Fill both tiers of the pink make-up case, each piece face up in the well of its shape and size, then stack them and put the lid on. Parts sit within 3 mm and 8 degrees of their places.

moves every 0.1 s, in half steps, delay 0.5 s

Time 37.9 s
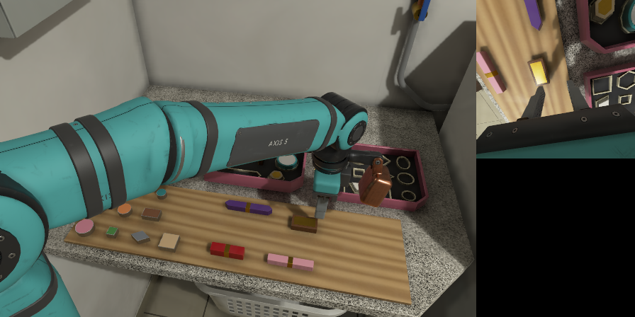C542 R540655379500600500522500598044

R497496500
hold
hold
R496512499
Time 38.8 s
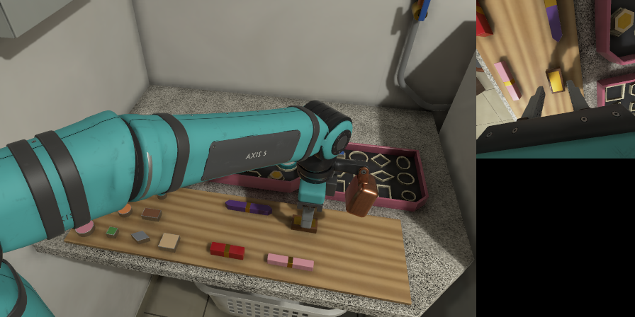C542 R535655375500600500522500598044

hold
hold
hold
R498498499500500500479
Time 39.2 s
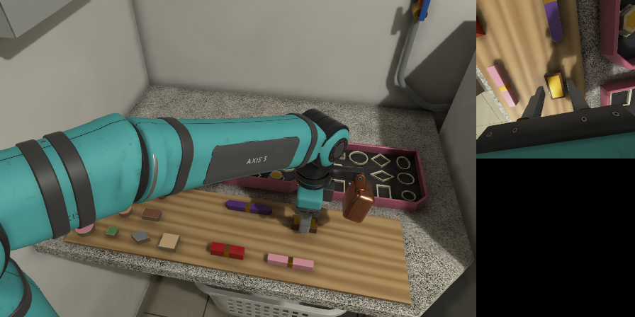C542 R535661376500600500522500598044

hold
hold
hold
R498490499
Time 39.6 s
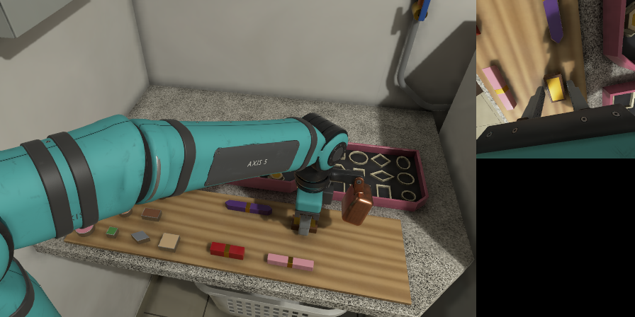C542 R535662376500600500522500598044

R498476499
R493456505
R488442516
R478440541
R463452571
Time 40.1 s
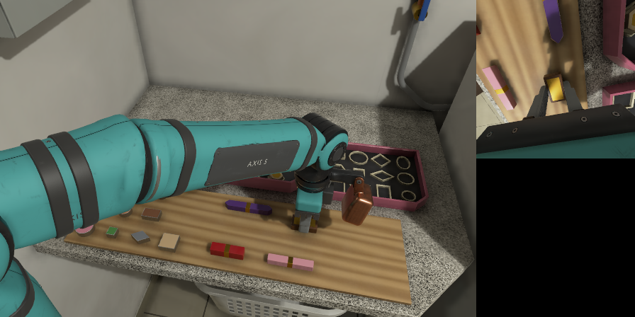C542 R535662376500600500522500598031

R452466596
R446482609
R443490612
R442496613
